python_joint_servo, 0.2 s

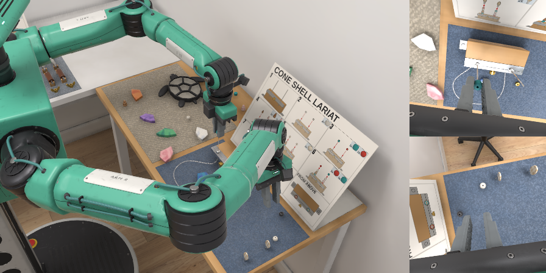R joints 113 51 -124 97 -90 82 -53, 612 -391 99, 3 -26 -97, -99 -10 0, 19. L joints 98 -1 -94 76 -82 88 -99, 580 -133 144, 0 -1 -100, 9 -100 1, 13. Torso joints 552. Base. Camera 147 -953 1025, 31 65 -70, 91 -42 1
right.servo_j([1.976, 0.889, -2.159, 1.699, -1.569, 1.437, -0.921])
right.gripper.move(0.019)
left.servo_j([1.705, -0.013, -1.633, 1.321, -1.430, 1.534, -1.720])
left.gripper.move(0.013)
torso.move(0.552)
base.move(0.000, 0.000, 0.000)

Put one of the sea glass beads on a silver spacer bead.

left.servo_j([1.700, -0.012, -1.635, 1.321, -1.433, 1.530, -1.721])
left.gripper.move(0.000)
